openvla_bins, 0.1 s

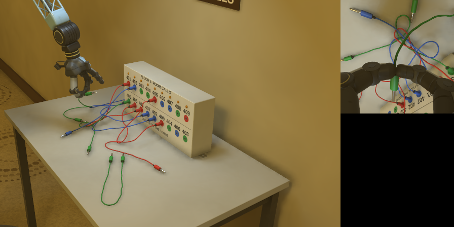R -380 -85 1802, 16 87 46, 31 -49 82, 0, tips 0 -15 157, 30 120 161, 0 7 160, -30 117 163. Base. Camera 888, 3 -90 -43

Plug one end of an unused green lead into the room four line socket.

135 134 116 130 115 125 0 128 128 128 128 128 128 128 128 128 128 128 128 128 128 128
